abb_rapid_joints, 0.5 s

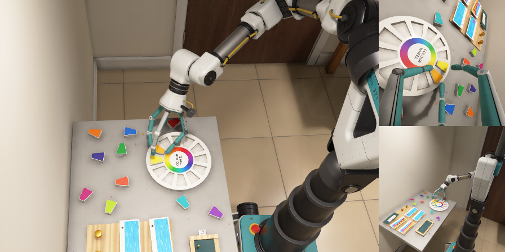R joints 15 59 -48 113 66 -42 33, 479 -190 45, 27 55 -79, 95 -4 30, 56, tips 0 -34 200, 30 17 200, -30 17 200. Torso joints 449. Base. Camera 510 485 1251, -9 -53 -84, -100 3 9
MoveAbsJ [14.8,59.3,-48.0,113.2,66.3,-42.5,33.2], vmax, fine, tool0;
g_MoveTo 56.0;
Set_thumb [0.0,-34.4,199.6];
Set_index [29.8,17.2,199.6];
Set_middle [-29.6,17.4,199.8];
Set_torso [448.8];
Set_base [0.0,0.0,0.0];

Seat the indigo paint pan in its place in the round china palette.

MoveAbsJ [32.3,48.6,-50.4,98.4,74.7,-56.9,17.7], vmax, fine, tool0;
g_MoveTo 56.3;
Set_index [29.5,16.7,199.7];
Set_middle [-29.7,17.5,199.8];
Set_base [0.1,-0.1,0.0];
